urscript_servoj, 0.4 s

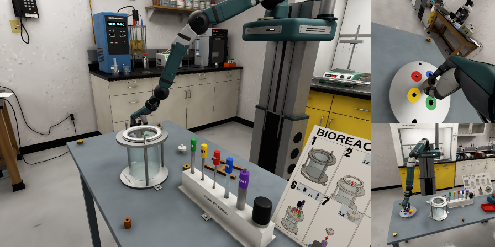R joints 23 103 54 -15 16, 636 -221 43, 10 14 -98, 81 -59 0, 13, tips 13 26 124, 15 65 125, 6 45 63. Torso joints 968. Base. Camera 866 817 478, -40 -85 -35, -90 43 1
servoj([0.4056, 1.7994, 0.9441, -0.2696, 0.2841])
rq_move(219)
set_thumb([0.013, 0.026, 0.124])
set_index([0.015, 0.065, 0.125])
set_middle([0.006, 0.045, 0.063])
set_torso([0.968])
set_base([0.000, 0.000, 0.0000])

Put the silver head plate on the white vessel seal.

servoj([0.4192, 1.8004, 1.0025, -0.3893, 0.5483])
rq_move(255)
set_thumb([0.017, 0.047, 0.117])
set_index([0.018, 0.044, 0.117])
